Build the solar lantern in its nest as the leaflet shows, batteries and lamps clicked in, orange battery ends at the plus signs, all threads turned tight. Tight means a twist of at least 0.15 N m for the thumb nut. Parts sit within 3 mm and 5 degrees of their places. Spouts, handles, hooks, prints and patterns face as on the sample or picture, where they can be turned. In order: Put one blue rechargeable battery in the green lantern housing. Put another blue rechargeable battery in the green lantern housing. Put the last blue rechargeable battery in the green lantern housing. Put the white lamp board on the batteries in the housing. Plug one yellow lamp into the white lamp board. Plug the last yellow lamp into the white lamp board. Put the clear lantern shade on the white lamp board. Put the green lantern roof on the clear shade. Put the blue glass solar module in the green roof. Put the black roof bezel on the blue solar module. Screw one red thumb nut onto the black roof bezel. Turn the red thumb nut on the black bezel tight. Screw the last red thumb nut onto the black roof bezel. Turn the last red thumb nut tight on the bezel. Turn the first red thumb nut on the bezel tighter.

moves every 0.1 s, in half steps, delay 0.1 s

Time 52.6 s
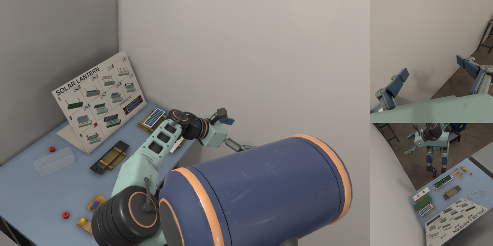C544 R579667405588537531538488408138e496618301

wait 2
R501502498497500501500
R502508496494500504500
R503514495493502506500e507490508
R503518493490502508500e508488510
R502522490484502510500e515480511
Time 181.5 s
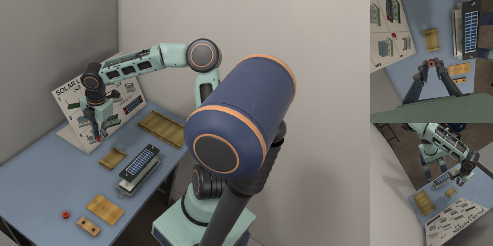C544 R455709426500600501592500460021e532605418

R602500517499446498500
R602500517499446498500
R604500516499448498500
R602502517499450498500e593506490
R597504516499454498500e590512492
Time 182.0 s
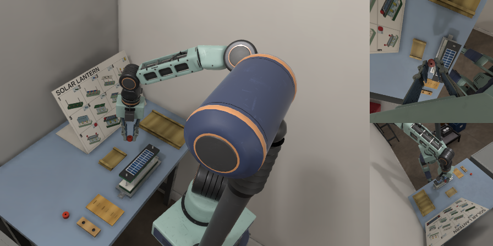C544 R483709430500600501600500510021e558601415

R590508515499460498500e585514490
R574510512499470498500e567516491
R559514510499476498500e552516493
R538516506501484497500e531512501
R515516503e509506504
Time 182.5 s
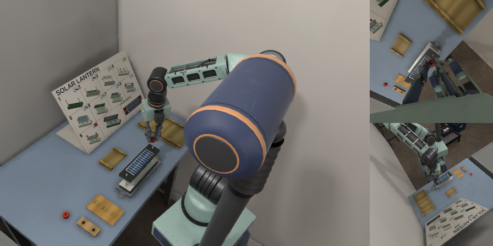C544 R503712434500600500592500540021e579605413

R504514500e499502503
R500508500e498498501
hold
hold
R500500500
hold
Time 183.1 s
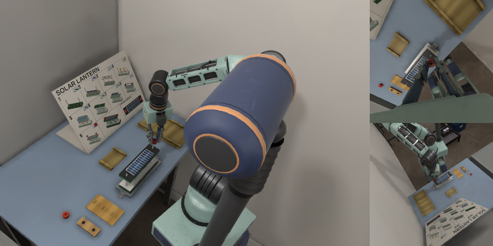C544 R504714434501600501591499541021e580606413

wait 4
R498514504
R495528507499500503500
R496534509
R499534505
R497528502501500502500
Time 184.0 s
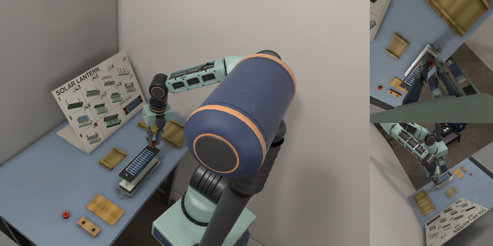C544 R504720435500600500591500541021e579608416

R498518501
R500512500
R500512500
R500512500
R500510500
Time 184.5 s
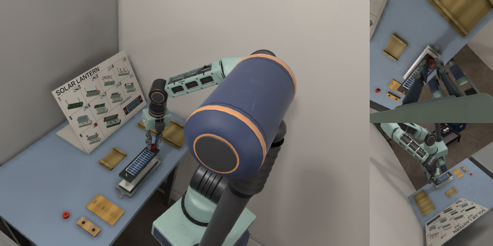C544 R503725435499600500591501541021e577609419

hold
hold
R500508500498546501500
R500508500498594501500
R500508500500614500500
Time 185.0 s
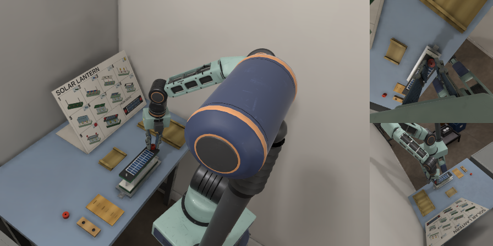C544 R503725435499600500598501520021e576608418

R500508500499614503500
R500508500499614503500e459466466
R500508500498614501500e458472471
R498508501500616500500e454474469
R498508501500614500500e457478470
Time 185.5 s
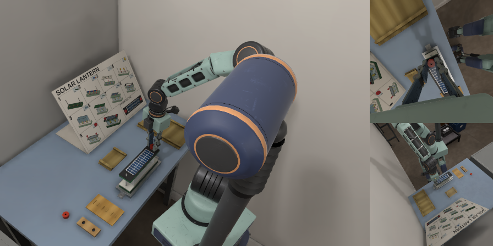C544 R503725435499600500565501424021e564597408

R499508503498614501500e459480473
R499508503500614500500e460482475
R499508503500616500500e463486480
R499508503498616501500
R499508503498614501500
